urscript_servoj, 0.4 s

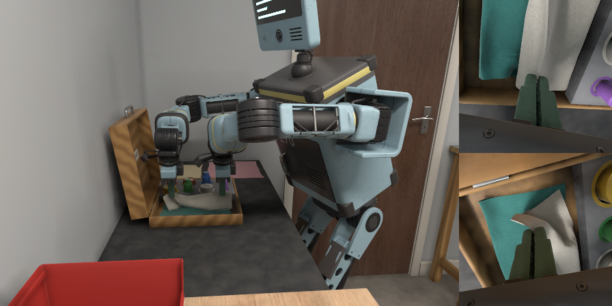R joints 108 27 -96 91 -96 93 -94, 504 -152 882, -7 -19 -98, -34 -92 20, 2. L joints 120 2 -110 106 93 -58 81, 340 -91 881, -7 -18 -98, -34 -92 20, 2. Torso joints 433. Base. Camera 755 883 1332, -40 -87 -28, -91 41 0
servoj([1.8902, 0.4689, -1.6802, 1.5926, -1.6721, 1.6227, -1.6462]) # right
rq_move(250) # right
servoj([2.0897, 0.0333, -1.9154, 1.8439, 1.6188, -1.0183, 1.4162]) # left
rq_move(250) # left
set_torso([0.433])
set_base([0.000, 0.000, 0.0000])

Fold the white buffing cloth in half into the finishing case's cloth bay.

servoj([1.8655, 0.3312, -1.7238, 1.4389, -1.6867, 1.6662, -1.6609]) # right
rq_move(251) # right
servoj([2.0236, 0.1468, -1.9409, 1.8861, 1.5630, -0.9243, 1.3538]) # left
rq_move(251) # left
